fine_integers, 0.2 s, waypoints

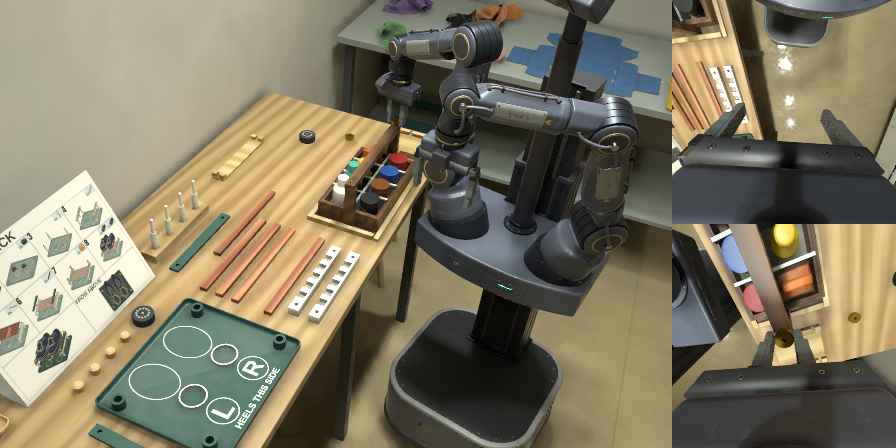R -57 -431 163, 0 0 -100, -4 -100 0, 27. L 370 -72 321, 0 0 -100, 0 100 0, 110. Base. Camera 1483 401 1175, -65 -43 -63, -58 81 5
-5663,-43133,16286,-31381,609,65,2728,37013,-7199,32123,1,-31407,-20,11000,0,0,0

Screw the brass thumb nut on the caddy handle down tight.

-5681,-43170,16229,-31207,-3311,86,27,37042,-7196,32108,2,-31406,-12,11000,-14,-7,-1
